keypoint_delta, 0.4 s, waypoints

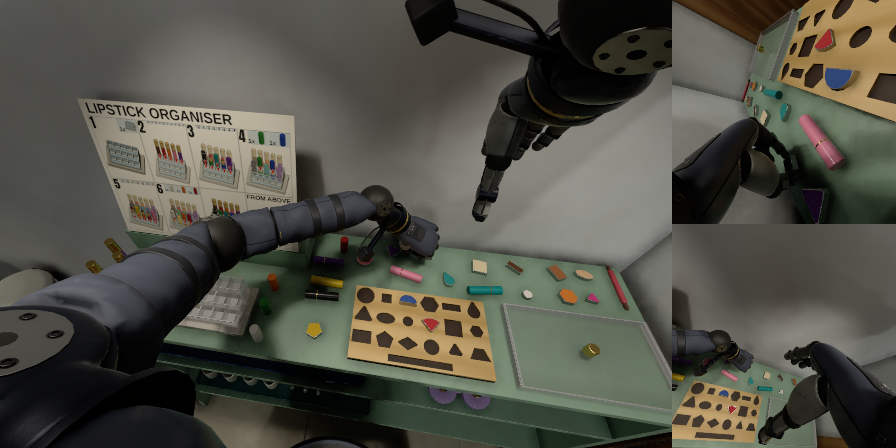R 173 227 272, 0 100 0, 41 0 91, 96, tips 15 -12 123, 21 106 124, 4 106 125, -13 107 122, -28 104 102. L 202 623 450, 19 91 36, -89 0 47, 9, tips 15 -28 125, 16 -61 126, 7 -44 70, -10 -40 62, -21 -39 56. Base. Camera 642, 0 75 66, 100 0 0

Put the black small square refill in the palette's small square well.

R500500500 L476478452491499500478499515t501494499i501505499m500500499r500500499l500499499 B500500500
